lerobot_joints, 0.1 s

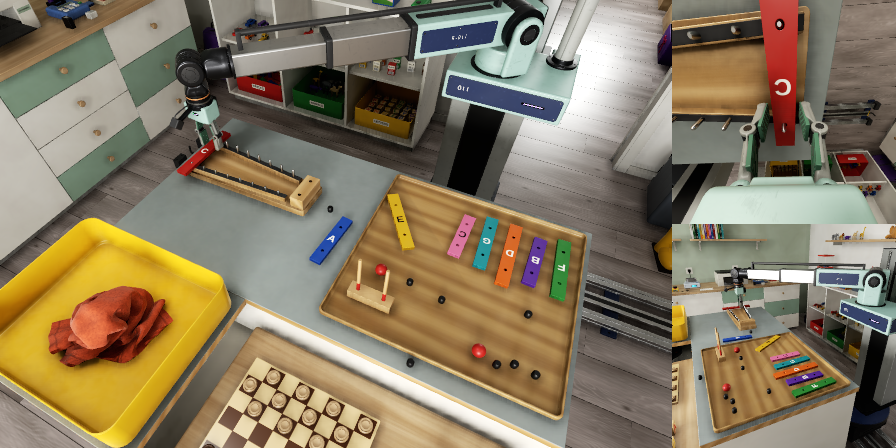R joints 48 89 202 218 0 -89 133, 633 -657 55, 0 0 -100, -2 -100 0, 39. Torso joints 607. Camera 1326 92 812, -58 -29 -76, -45 89 0
{"j1.pos": 48.4, "j2.pos": 89.1, "j3.pos": 201.7, "j4.pos": 217.9, "j5.pos": 0.0, "j6.pos": -89.2, "j7.pos": 132.6, "grip.pos": 41, "t1.pos": 606.6}

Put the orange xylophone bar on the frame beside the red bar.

{"j1.pos": 48.4, "j2.pos": 89.6, "j3.pos": 201.6, "j4.pos": 217.8, "j5.pos": 0.0, "j6.pos": -89.7, "j7.pos": 132.6, "grip.pos": 41, "t1.pos": 606.7}
